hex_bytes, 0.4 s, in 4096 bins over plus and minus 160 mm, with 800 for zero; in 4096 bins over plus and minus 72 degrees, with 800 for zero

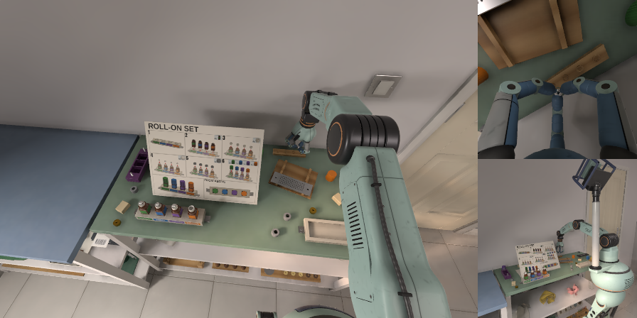R 262 698 612, 0 100 3, -30 -3 95, 11, tips 0 -13 132, 13 7 131, -10 6 132. Base. Camera 1562, 0 78 62, 100 0 0

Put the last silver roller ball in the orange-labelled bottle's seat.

AEC4AA6C9808806754F2C800800800800800800800800800800800800
